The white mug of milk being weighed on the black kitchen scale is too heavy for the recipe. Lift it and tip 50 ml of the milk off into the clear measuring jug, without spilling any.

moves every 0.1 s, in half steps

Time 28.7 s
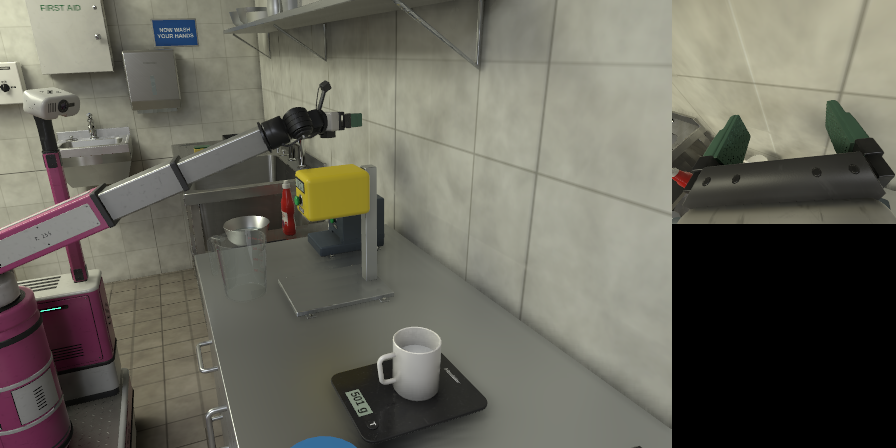C520 R507553621573508568568492427094e447557585

R498496499
R496496493
R492494484500502500500
R483490467498504501500
R472486449498506501500
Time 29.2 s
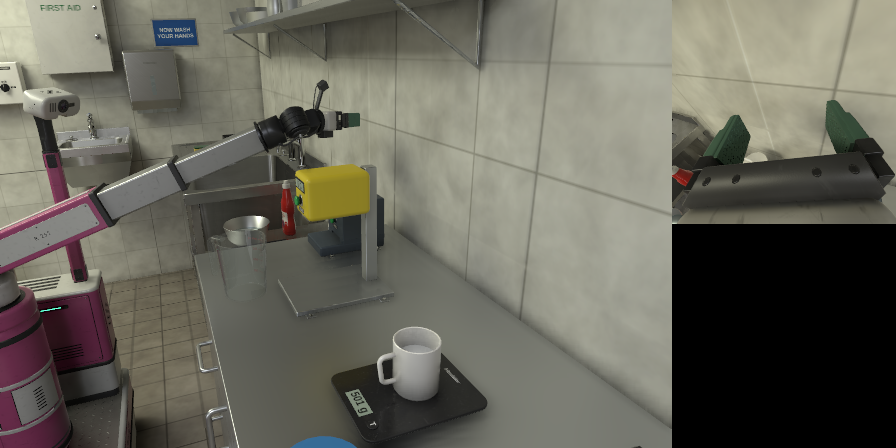C520 R505552617575508566567492426094e445556582

R462480427497508503500
R453476407497510503500
R449476391495514503500
R447478384495516505500
R448478381493518506500
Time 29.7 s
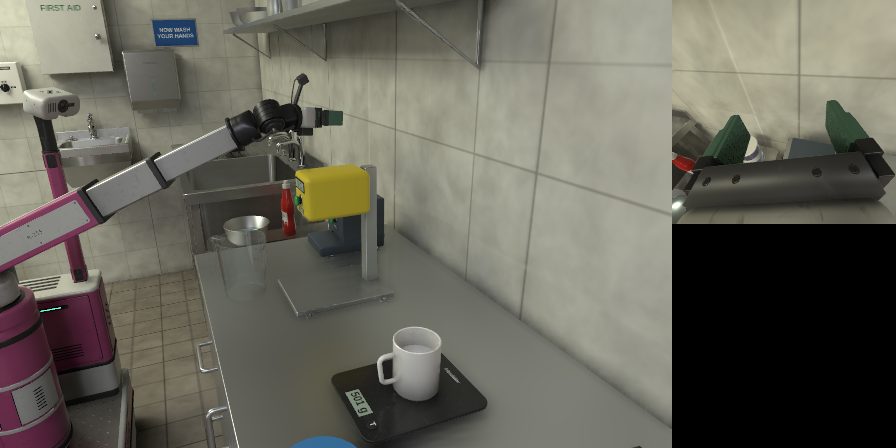C520 R492547592581514557558491419094e431550565

R449480379494520508500
R451482376496520507500
R453482376496520507500
R457486375496522507500
R458488372496524509500
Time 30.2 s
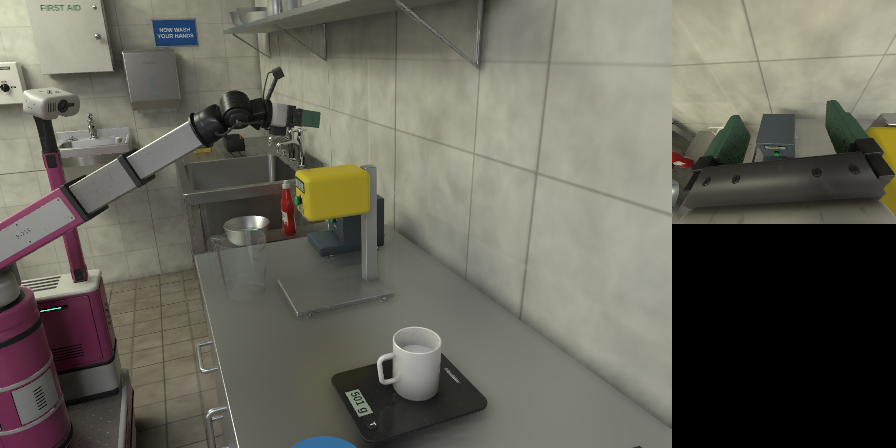C520 R480544560589522540543491410094e415544544

R462492371496526509500
R466494370496526509500
R468496370496526509500
R471500367497526511500
R476504368499526511500
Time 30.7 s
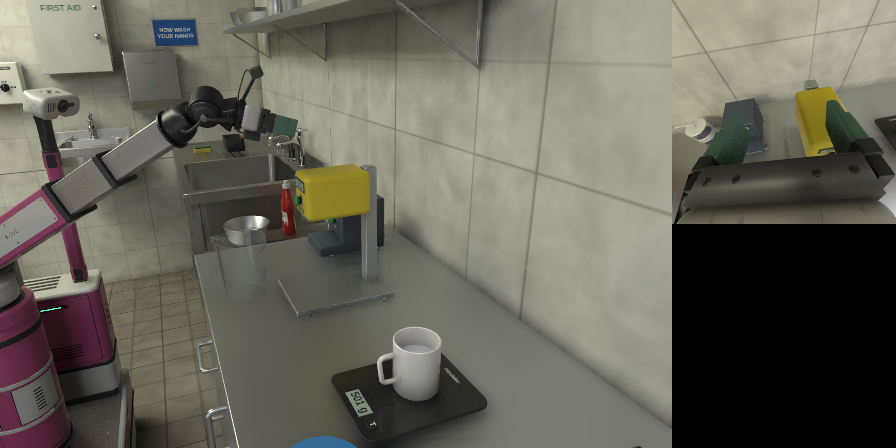C520 R472543526593531519523491403094e405540524

R481508366501528510500
R485512365501528512500
R490516366499526513500
R496522367499524513500
R503528369501524512500
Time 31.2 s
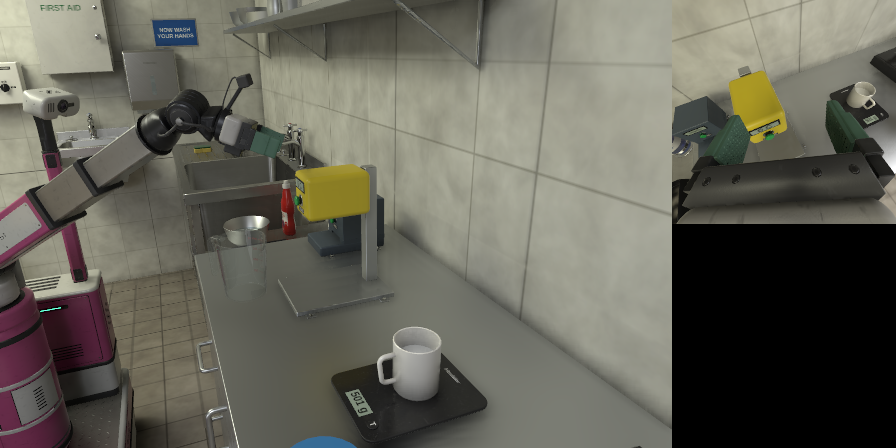C520 R469548492591541498501493400094e402540503

R511532371503524512500
R518538373504522514500
R523544376502520514500
R531548380503518512500
R538554386503514512500
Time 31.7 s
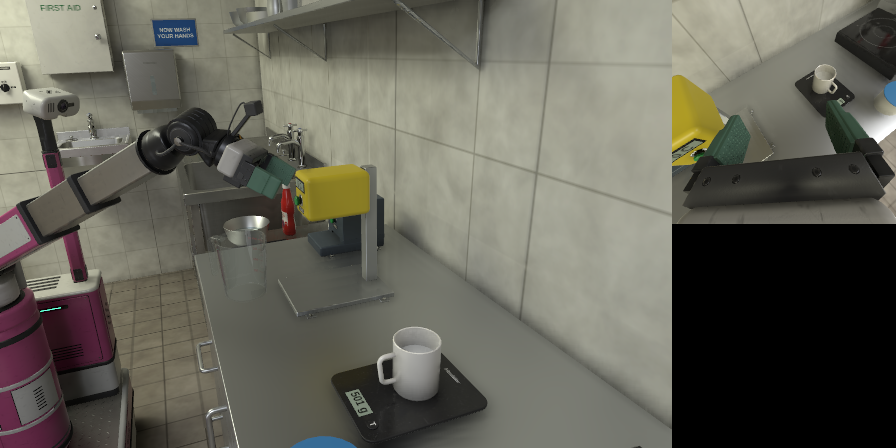C520 R474560461585551484484495401094e410545480

R546558393503512512500
R552562399503510512500
R557566409504508509500
R562570415504506509500
R568572422505504511500
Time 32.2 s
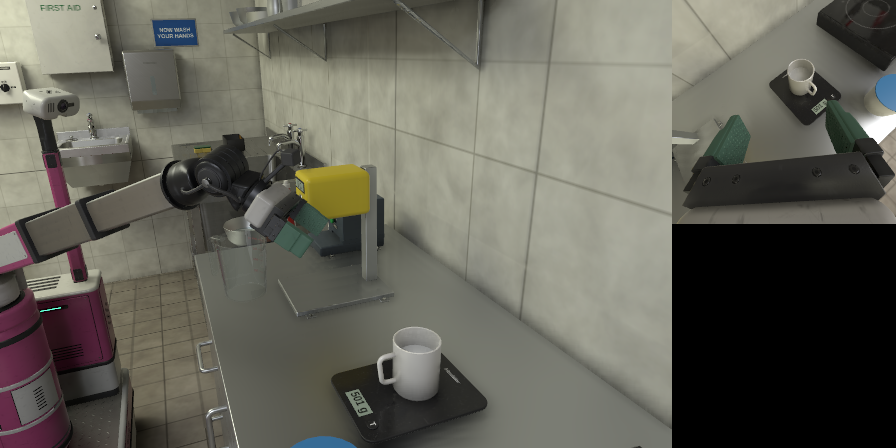C520 R489578436578559480478497403094e427556459

R573574431505502511500
R576576436504502509500
R576578445504502509500
R577574453504502509500
R569568463504500507500
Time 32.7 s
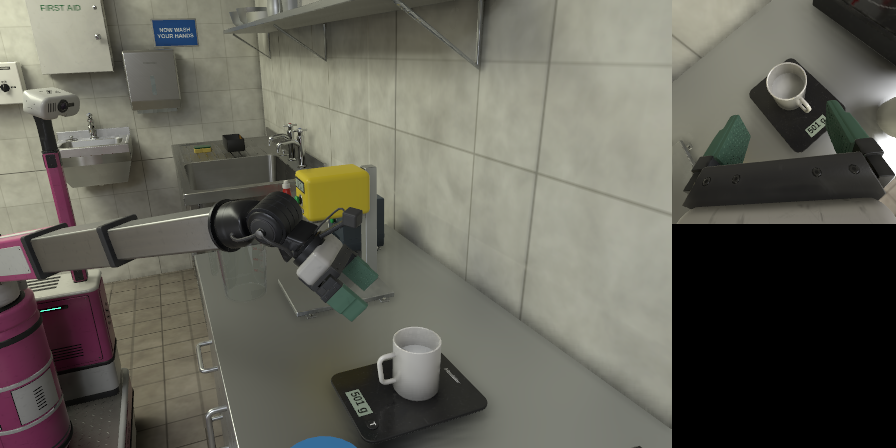C520 R510598422573566482477499403094e450570444

R559554472503500505500
R541540483503500505500
R527524491
R513512495
hold
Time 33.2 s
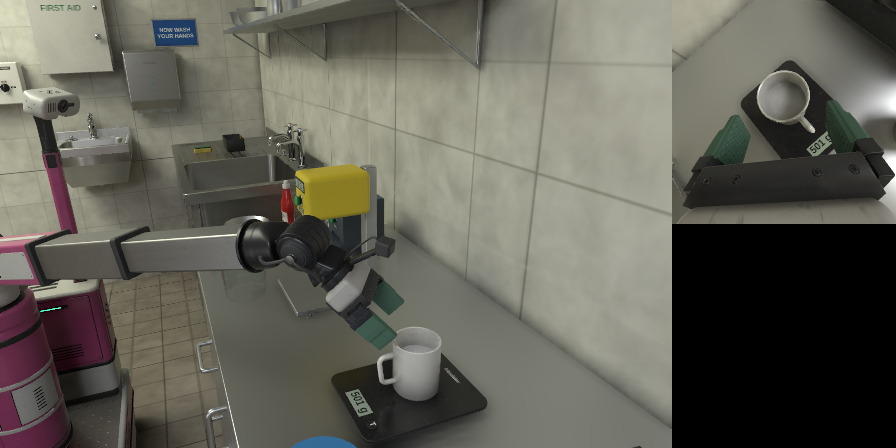C520 R518607419571569483477500403094e461578439

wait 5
R498494499
hold
hold
hold
R501502498
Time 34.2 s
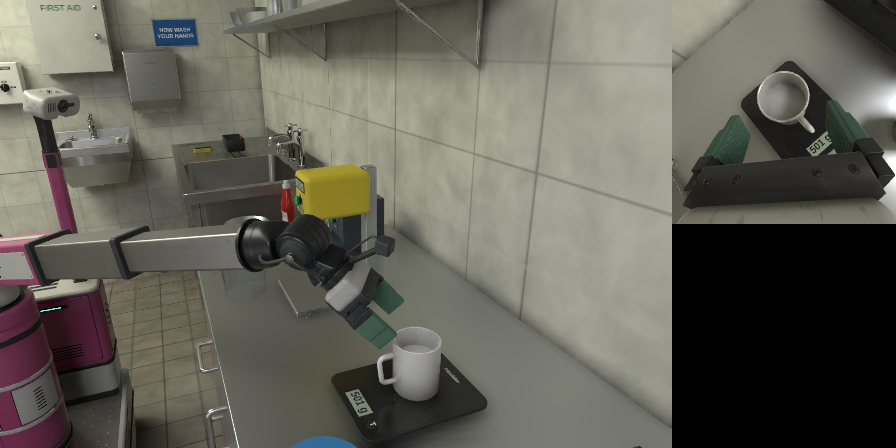C520 R518606419571569483477500403094e461577439

R505508497
R514518496500502500500
R521526494500504500500
R531538492500506500500
R536544488500506500500
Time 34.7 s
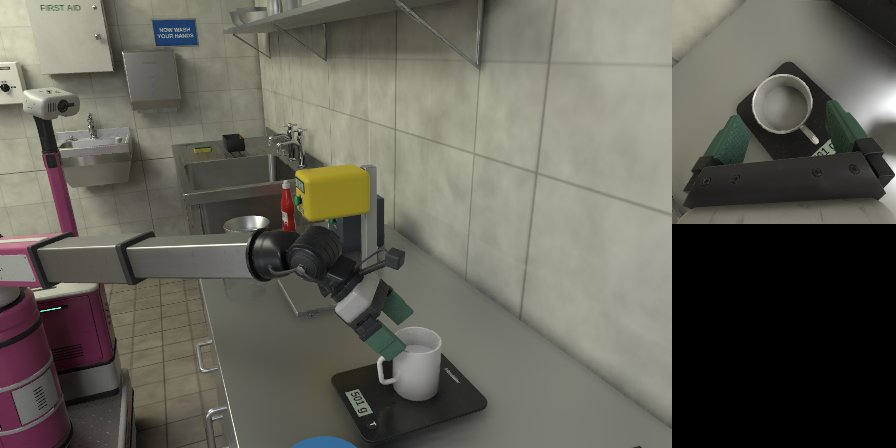C520 R523613417570569481474500403094e466583438

R535542491
R529532492
R519518495
R511510495
R505504497
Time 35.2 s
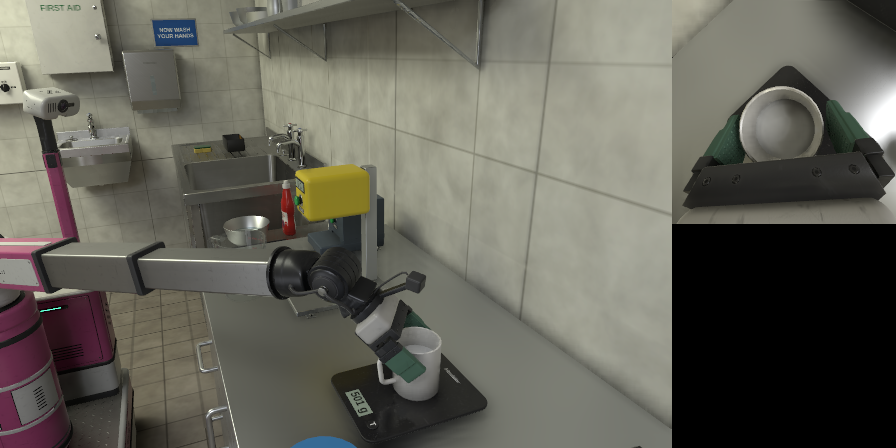C520 R530621416570569480473500404094e473590437

hold
R498498501500500500460
R498496501500500500460
R498496499500500500460
R498496499500500500460
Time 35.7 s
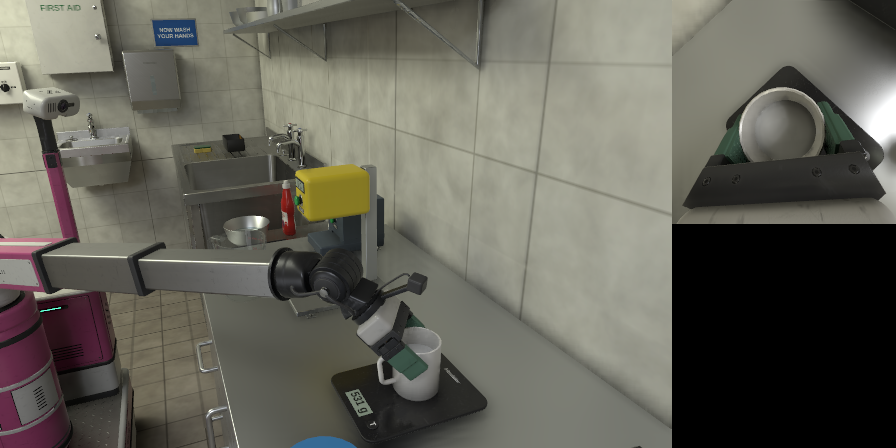C520 R530621416570569480473500404074e473590437

R498498499500500500490
R498498499500500500490
R498498499500500500490
hold
hold
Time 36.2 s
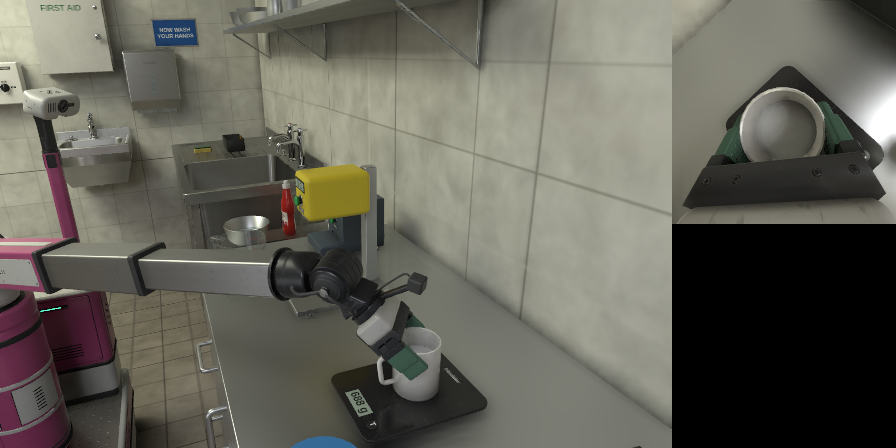C520 R530621416570569480473500404074e473590437

hold
hold
R498490499
R498480499
R496462501
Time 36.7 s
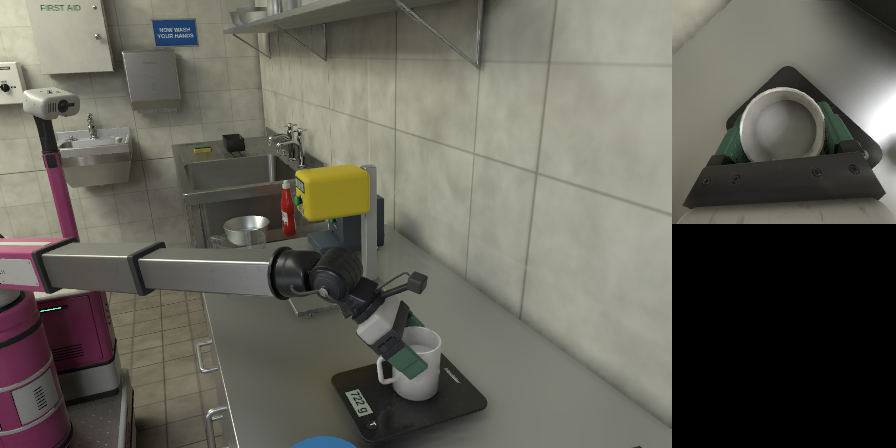C520 R530620416569569480473500404074e473589437

R491448504
R481430513
R469420523501496498500
R450422538502490499500
R437430550500484500500
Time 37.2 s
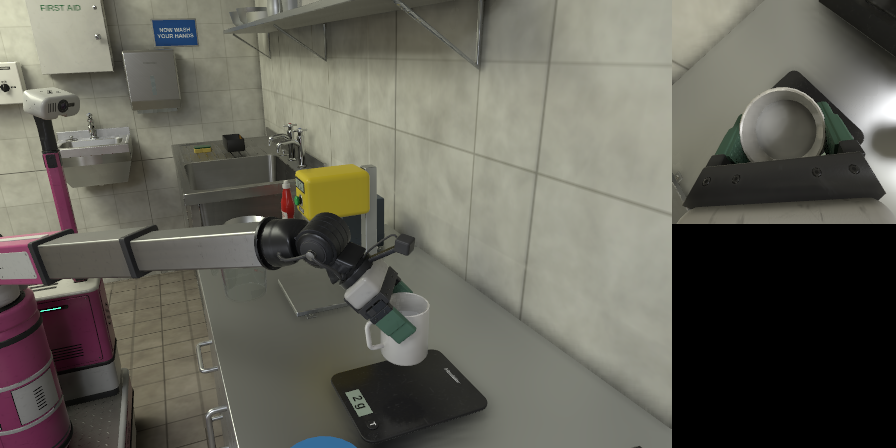C520 R524604420570569483476500403074e467575440

R427440559500478500500
R421450560499472498500
R419458561499468498500
R421462562500466500500
R425466559500464500500
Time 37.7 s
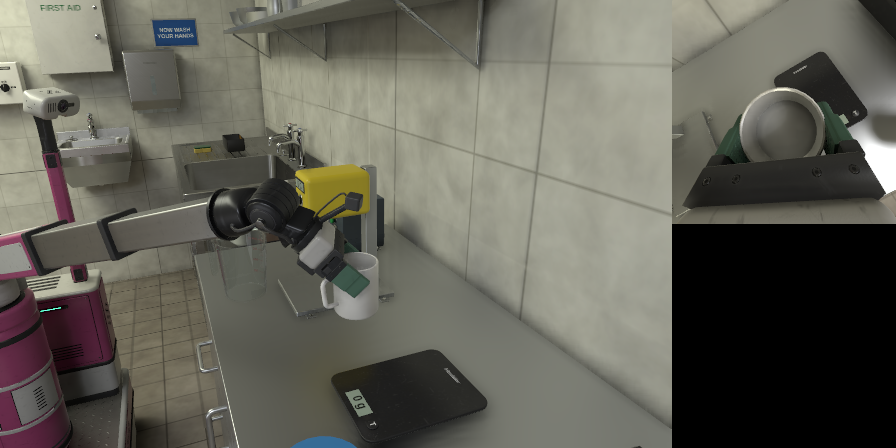C520 R504593437572569501501500400074e447565448

R428470556500464500500
R430472556500464500500
R428472556500464500500
R427474559500464500500
R425476561500464500500
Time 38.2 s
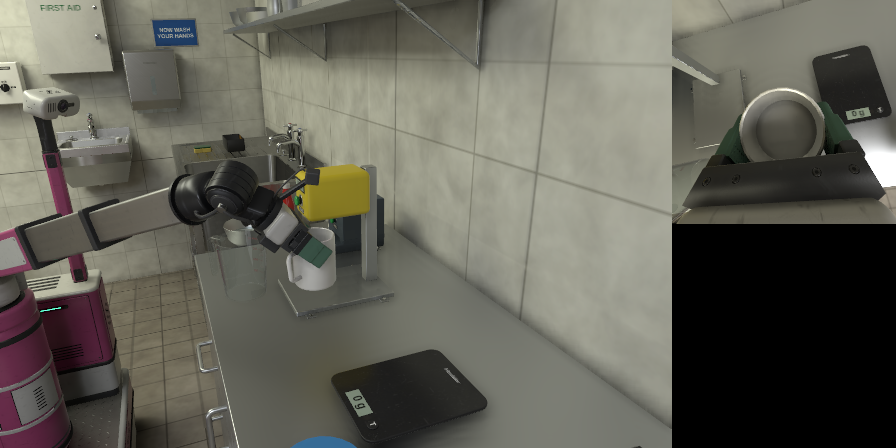C520 R486586452568569523532500405074e431560452

R423476568499466502500
R420476573493468506500
R425478576486472510500
R429480575479478514500
R435480575473484515500
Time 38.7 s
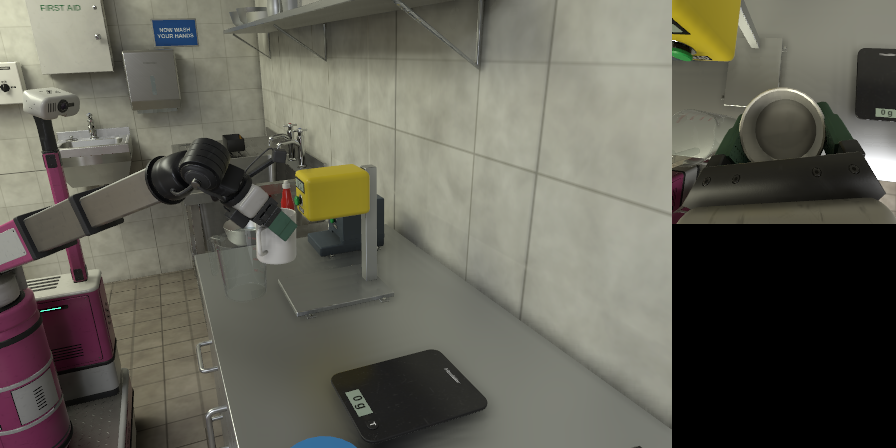C520 R467582471556576533556495417074e419553466

R439484574471490516500
R441486574469494516500
R439490574469498516500
R437494576469500516500
R435498575471500516500
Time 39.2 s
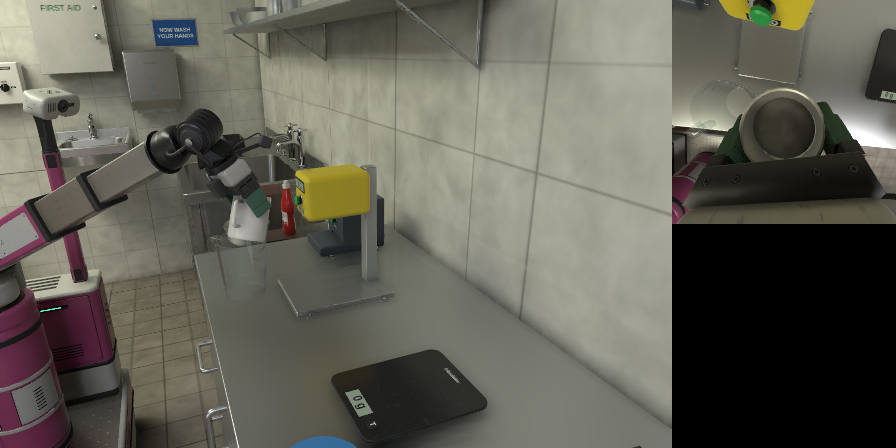C520 R452580491542590512561482423074e409546493

R438502570476500512500
R440506561482500511500
R451514548487500507500
R462516535493500504500
R476514519
